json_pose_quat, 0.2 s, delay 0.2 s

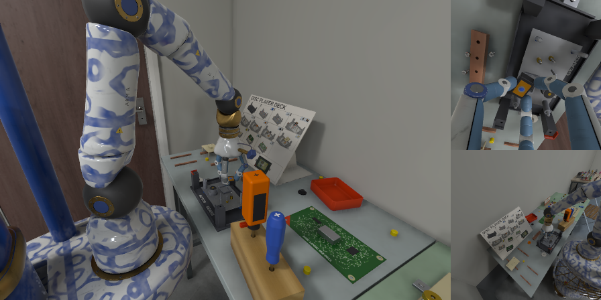R 390 27 71, 0 0 -100, -92 40 0, 28, tips 0 -24 146, 19 11 145, -17 10 146. Base. Camera 15 -443 437, 56 73 -40, 79 -61 0
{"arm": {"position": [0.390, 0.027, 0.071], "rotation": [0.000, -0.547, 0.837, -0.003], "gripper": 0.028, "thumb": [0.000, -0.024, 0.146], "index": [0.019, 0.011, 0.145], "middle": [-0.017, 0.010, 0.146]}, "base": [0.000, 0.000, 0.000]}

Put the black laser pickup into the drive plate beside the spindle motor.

{"arm": {"position": [0.376, 0.042, 0.056], "rotation": [0.001, -0.629, 0.777, 0.001], "gripper": 0.014, "thumb": [0.000, -0.015, 0.143], "index": [0.016, 0.004, 0.143], "middle": [-0.017, 0.005, 0.145]}}
